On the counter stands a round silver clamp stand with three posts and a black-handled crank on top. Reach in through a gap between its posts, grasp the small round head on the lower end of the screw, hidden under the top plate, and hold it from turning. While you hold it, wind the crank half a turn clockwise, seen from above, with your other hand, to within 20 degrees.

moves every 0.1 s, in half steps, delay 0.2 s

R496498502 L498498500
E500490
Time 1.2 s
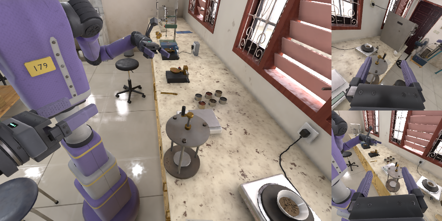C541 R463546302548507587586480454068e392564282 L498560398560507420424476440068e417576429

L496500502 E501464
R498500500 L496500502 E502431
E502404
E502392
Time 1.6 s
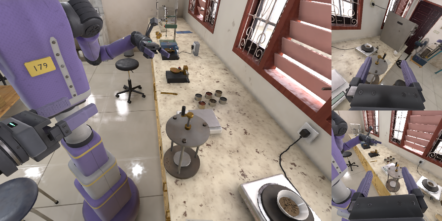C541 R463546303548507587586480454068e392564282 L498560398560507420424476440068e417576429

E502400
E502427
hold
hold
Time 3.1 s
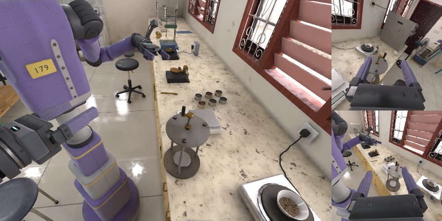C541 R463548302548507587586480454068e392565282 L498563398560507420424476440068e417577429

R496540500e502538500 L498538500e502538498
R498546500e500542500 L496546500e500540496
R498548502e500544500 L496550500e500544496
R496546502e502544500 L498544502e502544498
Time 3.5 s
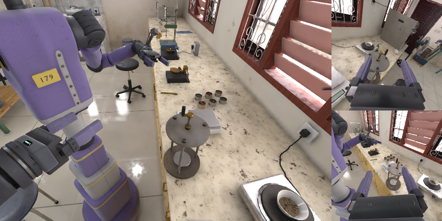C541 R463557302548507587586480454068e392573282 L498571398560507420424476440068e417585429

R496540500e502542500 L498538502e504540500
R498536500e502540498 L498538500e502538500
R498538502e502540498 L498538500e502540500
R498540502e502542498 L498540502e502540500
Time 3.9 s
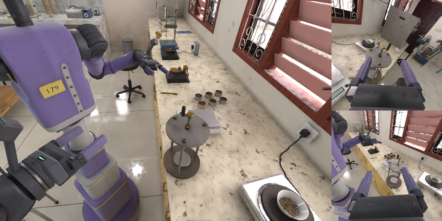C541 R463567302548507587586480454068e392583282 L498581398560507420424476440068e417594428

R496542500e502542498 L496540502e502540500
R496542500e502542498 L496542500e502540498
R498538500e502540498 L498540500e502540498
R498536500e504540498 L498536502e504540500
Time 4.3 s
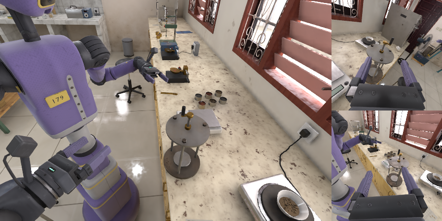C541 R463576302548507587586480454068e392592282 L498590398560507420424476440068e416603428

R498540502e502542498 L498538502e502540500
R496540502e502542498 L498540500e502540500
R496542500e502542498 L498542500e502540498
R498540500e502542498 L496540500e502540498
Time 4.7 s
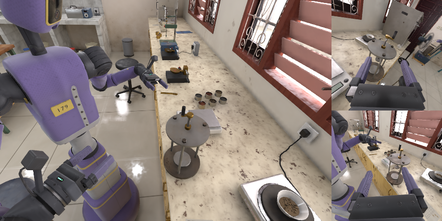C541 R463584302548507587586480454068e392601281 L498598398560507420424476440068e417612427

R498538502e502542498 L496538500e502540500
R498540502e502542498 L498540502e502540500
R498540500e502542498 L498540502e504540498
R496540500e502542498 L498540500e502540498
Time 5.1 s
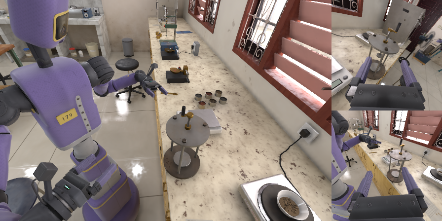C541 R463594302548507587586480454068e391611281 L498609398560507420424476440068e416621427

R496538502e502542498 L498538500e502540498
R498540502e502542498 L498540502e502540498
R498538500e502542498 L498538502e502538500
R498538500e502542498 L498538500e502538498
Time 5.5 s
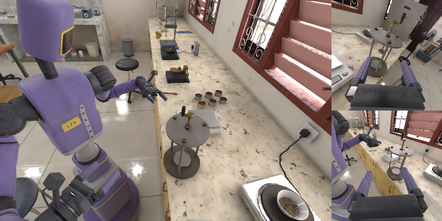C541 R463603302548507587586480454068e391620280 L498618398560507420424476440068e417630426

R498540502e502542498 L496540500e502538498
R498538502e502542498 L496540500e502540498
R496540500e502542498 L498540502e502540498
R496538500e502540498 L498538502e504538498
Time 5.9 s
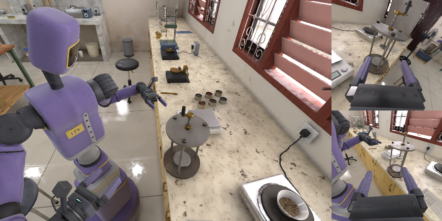C541 R463611302548507587586480454068e391629280 L498626398560507420424476440068e416638426

R498538502e502540496 L498538500e502538498
R498538502e502542496 L498538500e502540498
R498540500e502544498 L498540502e502540496
R498540500e502542498 L498538502e502540496
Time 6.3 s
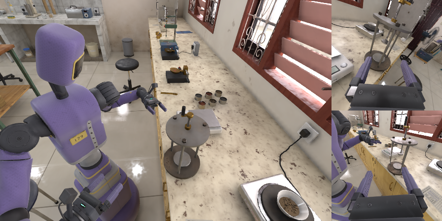C541 R463621302548507587586480454068e391639279 L498636398560507420424476440068e416647425

R498536502e502540496 L498536500e504538498
R496530502e504540494 L498532500e504536500
R496524502e504536494 L498526500e504534502
R498518502e504526496 L498518502e504524502
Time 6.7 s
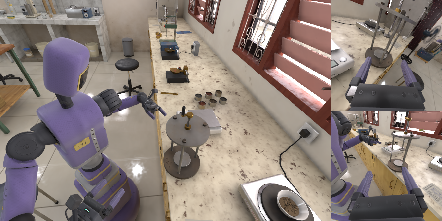C541 R463630302548507587586480454068e391648279 L498644398560507420424476440068e417655424

R498510500e504514498 L498510502e502514500
hold
hold
hold
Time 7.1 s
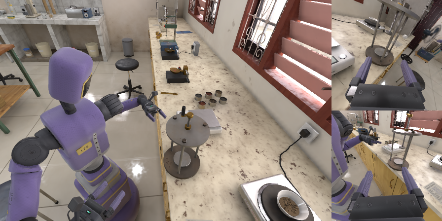C541 R463633302548507587586480454068e392654278 L498647398560507420424476440068e417661425

R498502502
hold
R500500504 L500498500
R508502510500504500500 L508482498506500504500
R519504521502508502500 L518464497512498508500
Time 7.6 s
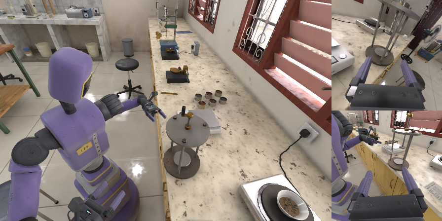C541 R463633302548507587586480454068e392654278 L498648398560507420424476440068e417661424

R533508533504514502500 L528444491517498515500
R542510542504518502500 L533430485523498521500
R546512546504518504500 L533428477525498523500e583424569
R546512548504520504500 L529428473525496523500e606440544
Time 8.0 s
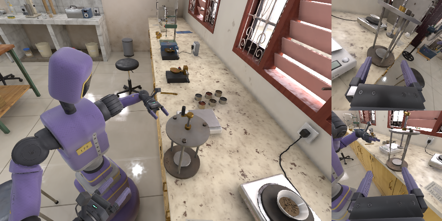C541 R467634307553506584584481448068e393656279 L502640397560518422426476438068e422654434

R544512546504520504500 L527424471525494523500e623442527
R542512546506520504500 L523420469525490521500e632434509
R542514548506522504500 L519416465525488519500e630418493
R542514548506522502500 L515414461525488519469e631406471
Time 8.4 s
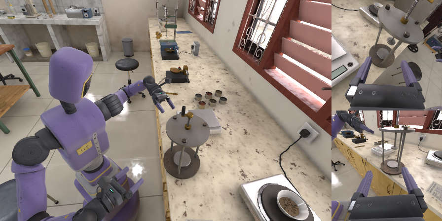C541 R478637317565506576576486437068e397659283 L509624391555544429432475431068e444639445

R540512548506522502500 L510414454527486519500
R540512548504522502500 L504416452527486517500
R538510549504522502500 L502420450525484517500
R536512549506522502500 L500426448525482517500e561400408
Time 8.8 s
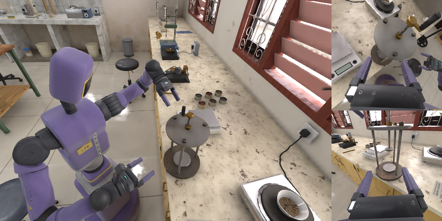C541 R487640326574505567567490426068e402662288 L513608384553563443440479422068e473619439

R536512551506522504500 L500436444525482517500e531398413
R536512549506522504500 L504444444523480517500e505398420
R532512547506522502500 L506456444521480515500e491410426
R528512541506520502500 L506470444520484513500e487428427
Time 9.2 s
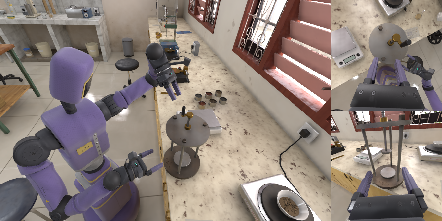C541 R498643339585504552552495415068e410668300 L514590371547581466454490412037e486597420

R519508529504514502500 L504486456514490509500e490454442
R511506518502510502500 L501496470508494506500e494476460
R504502510 L501498486504498502500
L498498496
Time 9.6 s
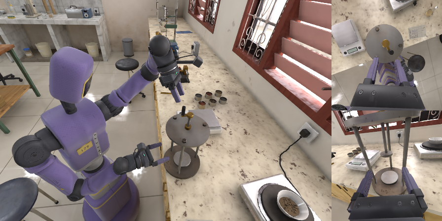C541 R504646347591503540540499409068e413672317 L516584359541590484465499406037e484581405

hold
hold
hold
hold
R496500500 L494498500
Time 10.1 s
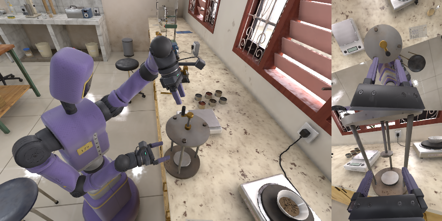C541 R505646349592504538538500408068e414672320 L517584358540590486466500406037e483579402

L492498500
R494498500
hold
hold
R498498500
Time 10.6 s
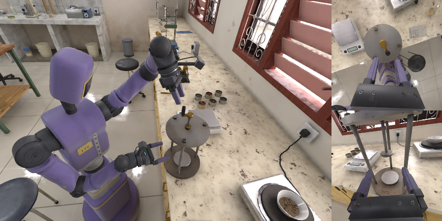C541 R505646349592504538538500408068e413672320 L516584358540590486466500406037e483579403

R506498502502500496500 L498502500
R520496509504500490500 L500510498
R537494517507500484500 L504518496500498500500e504504504
R555492524509498476500 L508526494e502504508
R565492526511500476500 L508532494e504506508
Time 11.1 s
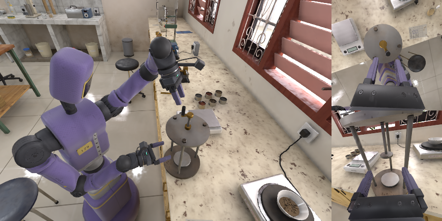C541 R507646349592500538538500408068e415672320 L517585357540590486466500406037e484580403

R567494529509500480500 L508532494e504506506
R559494526504500488500 L508530494e500504508
R547496520 L508526494500500500500e502504502
R533498515 L506520496
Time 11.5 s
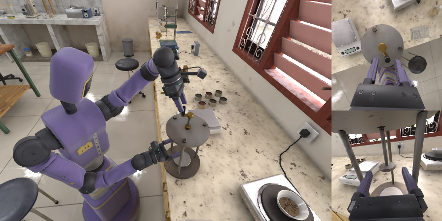C541 R522645356591483539539500408068e426664320 L519592356540591486467500406037e484581406

R520498509 L502514498
R510496504 L498508498
R500496502500500498500
hold
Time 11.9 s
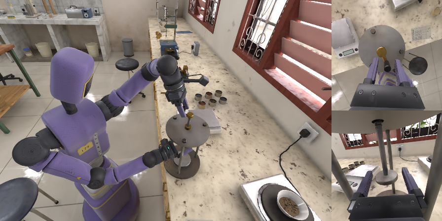C541 R531645359590481538539500408068e435656321 L522597355540591486467500406037e484582407

hold
R496498502500500500460
R496498502500500500460
R494496500500500500460
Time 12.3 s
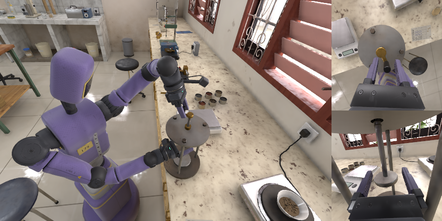C541 R531645359590480538539500408068e435655321 L522597355540591486467500406037e484582407

hold
R494498500500500500460
R496498498500500500490 L498498500
R496498498500500500490
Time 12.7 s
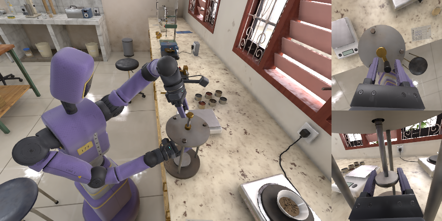C541 R531645359590480538539500408047e435655322 L522597355540591486467500406037e484582407

R496498498500500500490
hold
L496498500500500500473
hold
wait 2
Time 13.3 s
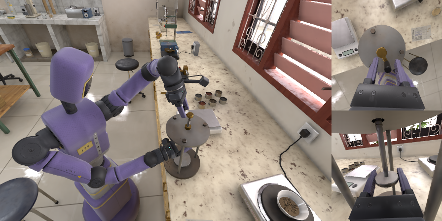C541 R531645359590480538539500408047e436655321 L522597355540591486467500406037e484582407

hold
hold
R496498498500502500500
L496500500500500500497
L496500500500500500497
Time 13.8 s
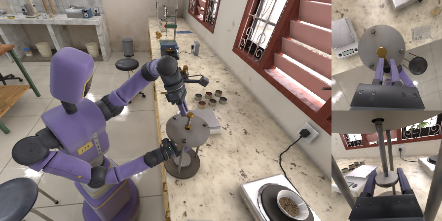C541 R531645359590480539539500408047e436655321 L522597355540591486467500406013e484582407

L496498500500500500497
L496498500500500500506
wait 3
L496500504
L496500510
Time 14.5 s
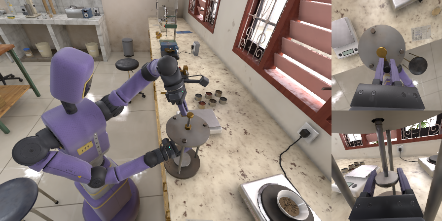C541 R532645359590480538539500408047e435655322 L522597355540591486467500406013e484582407

L497500518
L501500524
L505500526
R494500498 L509500524
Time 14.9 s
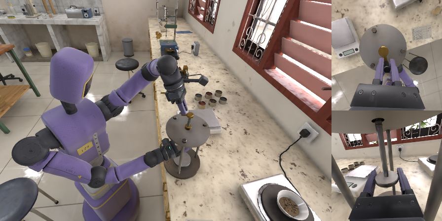C541 R532645359590480538539500408047e436655322 L521597357540591486467500406013e484583408

L513500521
L515500517
L518500513
L522500511
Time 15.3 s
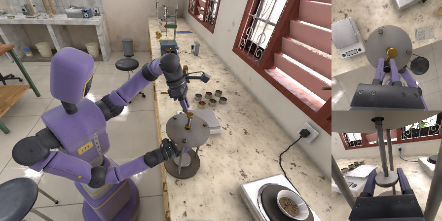C541 R532645359590480538539500408047e435655322 L524598362540591486467500406013e484585411

R496498498 L522500505
L520500499
R496500498 L522500495
L522500491
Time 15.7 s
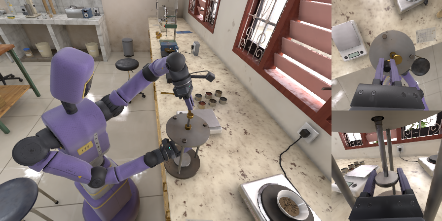C541 R532645359590480538539500408047e435655322 L529598364539591486467500406013e485585411

L519500487
L515500483
R494500500 L511500480
L505500478
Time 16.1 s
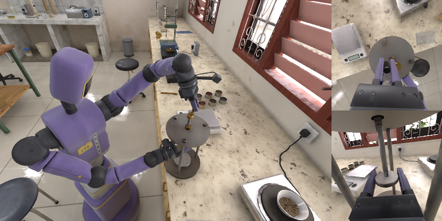C541 R532645359590480538539500408047e436655322 L534598362539591486467500406013e486584407

L501500482
L495498486
L492498492
hold
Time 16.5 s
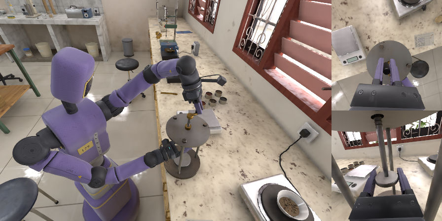C541 R532646359590480538539500408047e435656322 L537598359540591486467500405014e486583403

L492498498
hold
L494498500
R494498500
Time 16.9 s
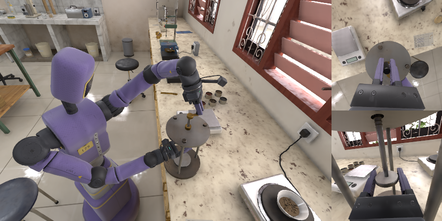C541 R532646359590480538538500408047e435656322 L537598358540591486467500405013e486583402

hold
hold
L496498500
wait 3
R494498500500500500521 L496500500500500500524
hold
hold
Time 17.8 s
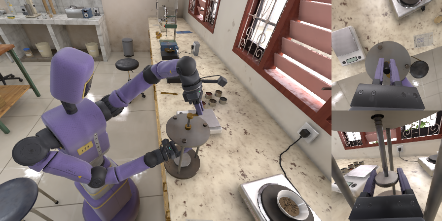C541 R532646359590480538539500408047e435655322 L537598358540591486467500406013e486583402

hold
L494498502
R486496497 L490486502
R470496491 L482468503
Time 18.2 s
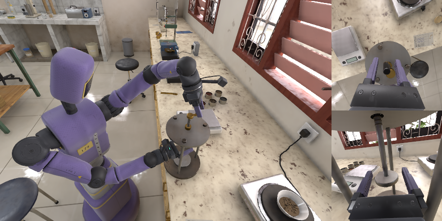C541 R531646359590480538539500408068e435655322 L537599358540591486467500406037e486583402

R447494480 L472446505
R423494469 L466426509
R419494469 L468426509
R431494475 L472440507
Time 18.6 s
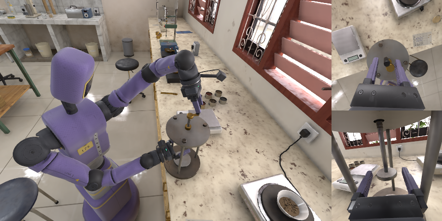C541 R528646357591481538538500408068e429662321 L535594359539591486467500406037e484580401

R443494480 L478448507e487484462
R449496480 L480458507500500498500e501496462
R451496480 L486480503e509504478
R459496484
